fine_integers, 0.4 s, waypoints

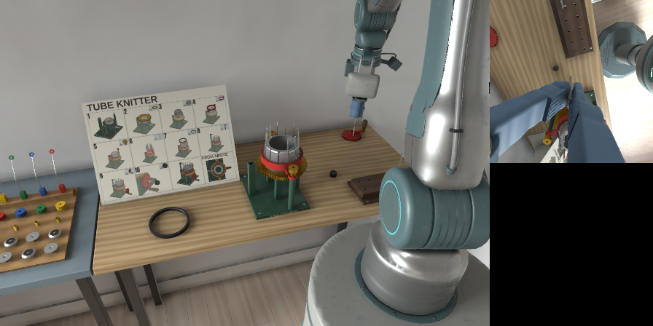R 479 4 263, -1 0 -100, -96 26 1, 4. Base. Camera -370 258 727, 80 4 -60, 4 -100 -3
47907,420,26275,19034,-24958,-86,387,0,0,0

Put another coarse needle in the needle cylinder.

46544,11899,28691,12717,-28866,-186,0,-2,0,0
